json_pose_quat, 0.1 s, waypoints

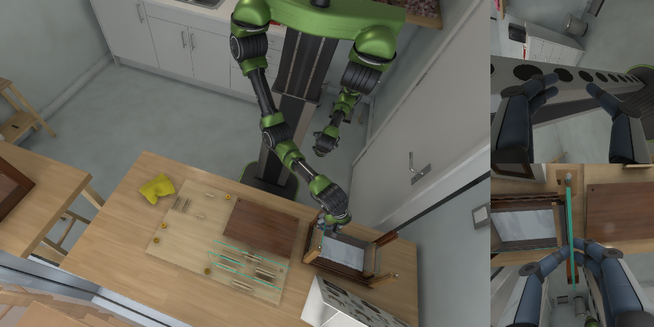R 518 293 1059, 1 -10 -100, 5 -99 10, 0, tips 0 -9 145, 12 7 146, -12 6 146. L -12 189 952, -84 -21 -50, 42 33 -84, 41, tips 0 30 146, 12 -29 146, -12 -29 147. Base. Camera 982 58 2038, -53 -14 -83, -34 94 6
{"right": {"position": [0.518, 0.293, 1.059], "rotation": [0.048, 0.998, 0.026, 0.005], "gripper": 0.000, "thumb": [0.000, -0.009, 0.145], "index": [0.012, 0.007, 0.146], "middle": [-0.012, 0.006, 0.146]}, "left": {"position": [-0.012, 0.189, 0.952], "rotation": [0.349, -0.457, -0.736, 0.357], "gripper": 0.041, "thumb": [0.000, 0.030, 0.146], "index": [0.012, -0.029, 0.146], "middle": [-0.012, -0.029, 0.147]}, "base": [0.000, 0.000, 0.000]}

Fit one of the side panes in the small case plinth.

{"right": {"position": [0.518, 0.293, 1.043], "rotation": [0.047, 0.999, 0.027, 0.005], "thumb": [0.000, 0.012, 0.134], "index": [0.012, -0.015, 0.134], "middle": [-0.012, -0.014, 0.134]}, "left": {"position": [-0.012, 0.190, 0.952], "rotation": [0.347, -0.461, -0.735, 0.356], "middle": [-0.012, -0.028, 0.146]}}
